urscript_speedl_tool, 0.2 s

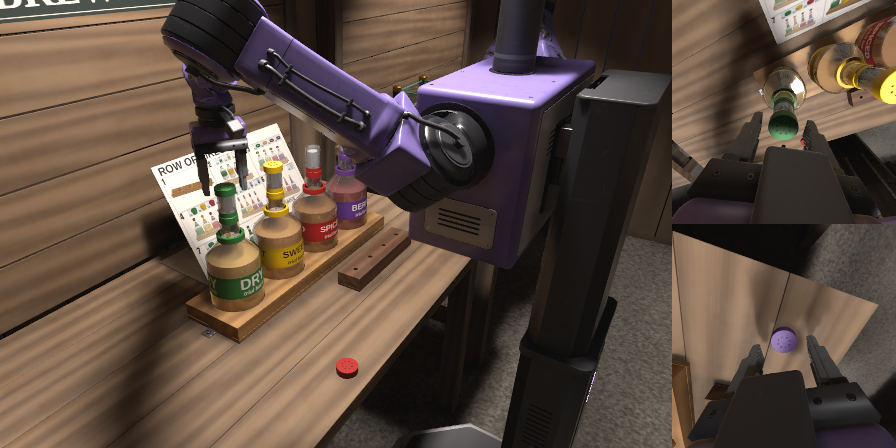R 306 629 1246, 0 100 -1, 99 0 -11, 63. L -216 375 878, 0 100 0, 93 0 37, 59. Base. Camera 671, -1 46 89, 100 1 0

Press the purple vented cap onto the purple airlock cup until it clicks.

speedl(in_tool([0.001, -0.001, 0.053, 0.00, 0.00, 0.00]), a=5) # right
rq_move(85) # right
speedl(in_tool([0.000, 0.001, -0.037, 0.00, 0.00, 0.00]), a=5) # left
rq_move(94) # left
set_base([0.000, 0.000, 0.00])
